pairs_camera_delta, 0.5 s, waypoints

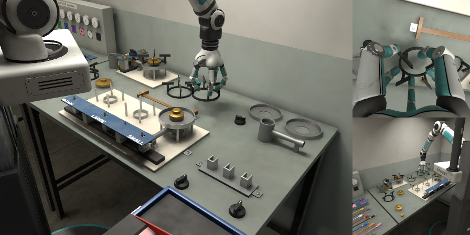R 118 -118 1172, -1 86 51, -8 -51 86, 80, tips 0 -52 147, 35 -11 144, 27 38 146, -27 38 146, -34 -11 144. Base. Camera 589, 0 -86 -51

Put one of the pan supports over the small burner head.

position x=-57 y=-2 z=-126 rotation rx=+0.0 ry=-0.1 rz=+0.2 grip=-15 thumb thumb_x=+0 thumb_y=+13 thumb_z=-2 index index_x=+0 index_y=+1 index_z=+0 middle middle_x=-2 middle_y=-11 middle_z=-2 ring ring_x=+1 ring_y=-11 ring_z=-2 little little_x=+0 little_y=+0 little_z=+0 | base forward=+0 left=+0 turn_left=+0.0
